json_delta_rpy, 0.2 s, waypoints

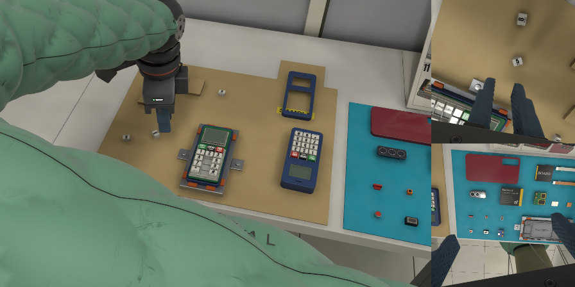R 593 81 1110, 0 0 -100, 0 -100 0, 110. L 650 582 865, 0 -1 -100, 100 -6 0, 21. Base. Camera 98 547 1458, 64 -7 -77, -8 -100 2

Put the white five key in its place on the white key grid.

{"right": {"position": {"x": -0.2, "y": 0.0, "z": 0.1}, "rotation": {"roll": 0.1, "pitch": 0.0, "yaw": 0.0}}, "left": {"position": {"x": 11.1, "y": 13.7, "z": -3.3}, "rotation": {"roll": 0.2, "pitch": -0.3, "yaw": 19.0}}}
